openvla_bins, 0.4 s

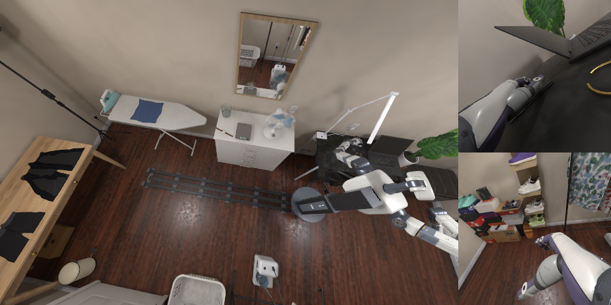R 1577 608 1160, 68 44 58, -37 90 -25, 96, tips 15 -12 123, 21 106 124, 4 106 125, -13 107 122, -28 104 102. L 1551 -99 1891, 46 23 86, -85 40 35, 20, tips 68 -88 87, 31 -119 116, 6 -127 122, -20 -120 117, -44 -101 101. Base. Camera 1645, 3 -40 -92

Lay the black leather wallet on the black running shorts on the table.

128 128 128 128 128 128 255 128 128 128 128 128 128 128 128 128 128 128 128 128 128 128 128 131 135 128 128 128 54 128 128 128 128 128 128 128 128 128 128 128 128 128 128 128 128 128 128
